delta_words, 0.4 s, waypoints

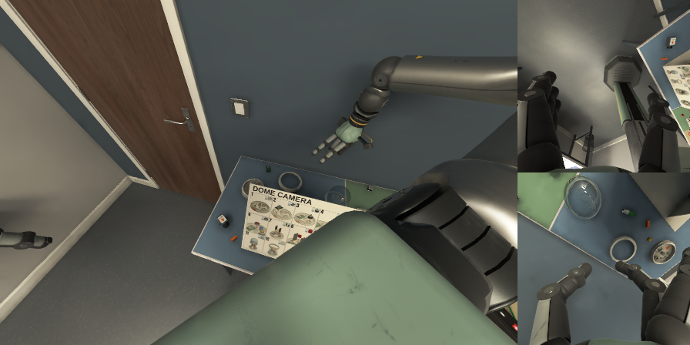R 312 496 495, -13 99 0, -89 -12 -43, 34, tips 0 -27 145, 23 103 129, 0 25 147, -23 103 129. L -427 290 49, 0 100 0, 86 0 52, 126, tips 0 76 145, 23 -74 147, 0 -74 147, -23 -74 147. Base. Camera 757, 0 78 62, 100 0 0

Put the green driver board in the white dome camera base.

R left 27 down 109 near 25 tipnear 4 ccw 10 tipleft 3 close 1t500500500i500500499m500500500r500500499 L right 0 tipaway 0 B500500500
